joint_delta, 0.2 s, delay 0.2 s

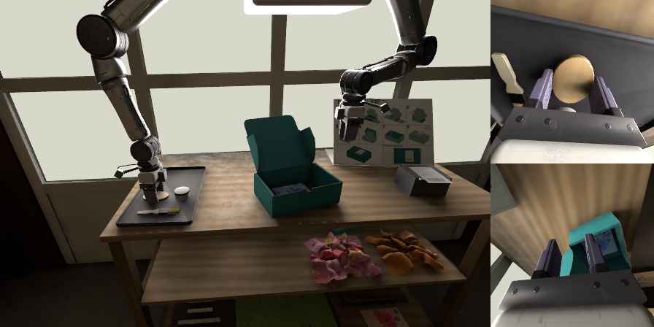R joints 22 45 -124 130 -3 -82 33, 1 -193 204, 0 -1 -100, -99 16 0, 40. L joints 3 60 -98 76 -13 -16 10, 19 486 19, 0 0 -100, 99 -12 0, 59. Torso joints 689. Base. Camera -750 259 480, 90 -11 -43, -13 -99 -2

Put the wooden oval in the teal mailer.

R500500500499500501500500 L515617484695516425492480 B500500500
